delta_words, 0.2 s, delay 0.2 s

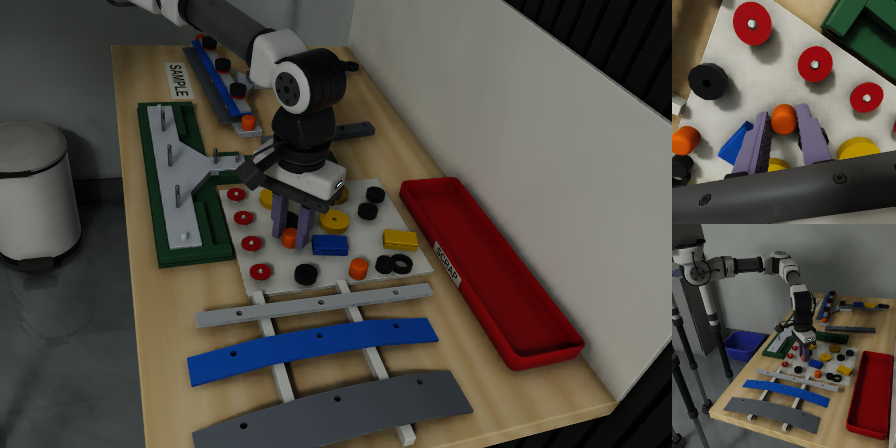R 13 517 594, 0 100 -2, -88 1 47, 26. Base. Camera 536, 9 64 77, 99 -15 0

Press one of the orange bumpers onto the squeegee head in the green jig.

R right 0 close 13 B500500500
